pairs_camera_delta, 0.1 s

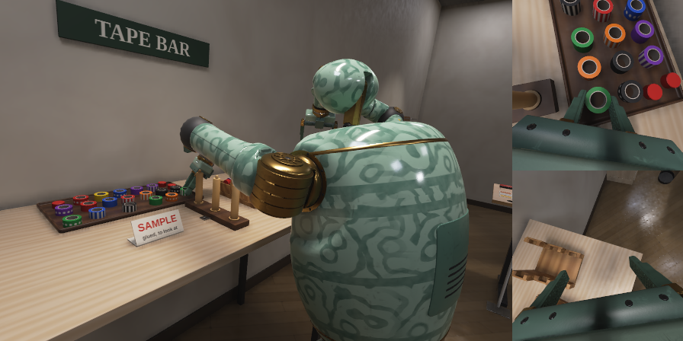R 250 -132 1137, 2 74 68, 98 11 -15, 110. L -253 71 1008, -53 85 -3, -41 -23 89, 41. Base. Camera 345, 8 -97 -22

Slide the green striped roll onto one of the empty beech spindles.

R: position x=+0 y=+0 z=+0 | L: position x=+4 y=-38 z=-9 rotation rx=+0.0 ry=+0.0 rz=+0.0 grip=-5 | base forward=+0 left=+0 turn_left=+0.0
